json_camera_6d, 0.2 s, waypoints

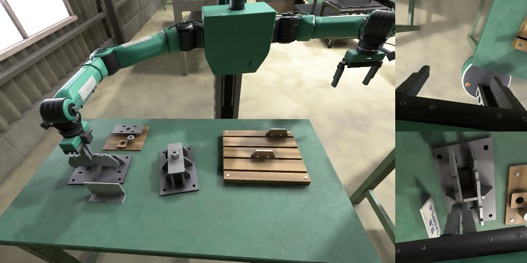R -398 90 738, 5 73 68, 2 -68 73, 6. L 589 -189 777, 6 72 69, -100 6 2, 110. Base. Camera 1476, -6 -73 -68
{"right": {"position": [-0.398, 0.090, 0.738], "rotation": [-0.998, 0.028, 0.050, 0.018, -0.681, 0.732], "gripper": 0.006}, "left": {"position": [0.589, -0.189, 0.777], "rotation": [0.030, 0.686, -0.727, -0.998, 0.061, 0.017], "gripper": 0.110}, "base": [0.000, 0.000, 0.000]}

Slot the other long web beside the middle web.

{"right": {"position": [-0.398, 0.097, 0.745], "rotation": [-0.998, 0.028, 0.050, 0.018, -0.683, 0.730], "gripper": 0.000}, "left": {"position": [0.588, -0.190, 0.776], "rotation": [0.030, 0.686, -0.727, -0.998, 0.062, 0.018], "gripper": 0.110}, "base": [0.000, 0.000, 0.000]}
